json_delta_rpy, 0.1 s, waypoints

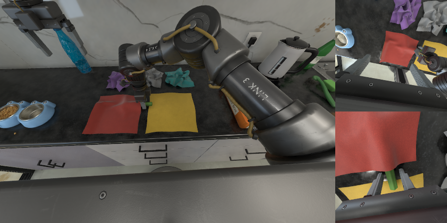R 519 106 18, -1 0 -100, 100 -2 -1, 44. L 525 326 315, 0 0 -100, 0 -100 0, 110. Base. Head -3 56. Camera 121 -4 517, 56 -3 -83, -5 -100 0

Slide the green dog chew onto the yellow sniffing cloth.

{"right": {"position": {"x": -0.3, "y": 0.6, "z": -3.1}, "rotation": {"roll": -0.2, "pitch": -0.6, "yaw": 0.7}, "grip": 0.41}, "left": {"position": {"x": -0.2, "y": 0.1, "z": 0.0}}, "base": {"forward": -0.1, "left": 0.0, "turn_left": -0.1}, "head": {"pan": -0.2, "tilt": -0.1}}
